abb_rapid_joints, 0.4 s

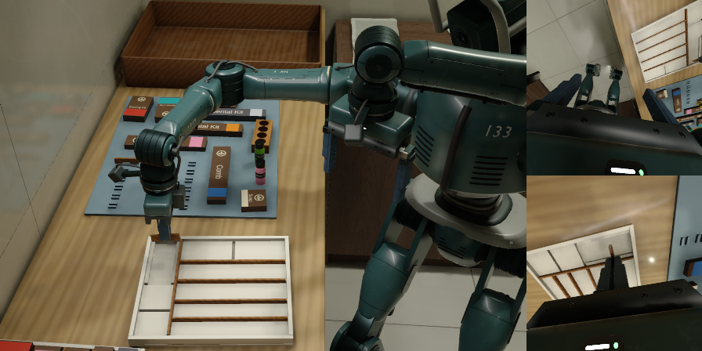R joints 84 63 -79 83 -94 96 72, 495 -421 80, 0 -2 -100, -80 -60 1, 4. L joints 140 -1 -109 64 -38 98 -120, 414 -44 348, 0 0 -100, 0 -100 0, 110. Torso joints 374. Base. Camera 1110 297 956, -62 -48 -62, -61 80 0
T_ROB_R: MoveAbsJ [84.4,63.5,-78.6,83.4,-94.4,96.2,72.4], vmax, fine, tool0;
T_ROB_R: g_MoveTo 3.7;
T_ROB_L: MoveAbsJ [139.8,-1.0,-109.2,64.1,-37.7,97.6,-120.1], vmax, fine, tool0;
T_ROB_L: g_MoveTo 110.0;
Set_torso [373.7];
Set_base [0.0,0.0,0.0];

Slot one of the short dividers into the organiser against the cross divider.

T_ROB_R: MoveAbsJ [86.3,44.1,-78.9,61.1,-96.5,96.5,69.1], vmax, fine, tool0;
T_ROB_R: g_MoveTo 0.0;
T_ROB_L: MoveAbsJ [139.7,-0.9,-109.2,64.1,-37.7,97.5,-120.1], vmax, fine, tool0;
Set_base [0.2,0.1,0.0];
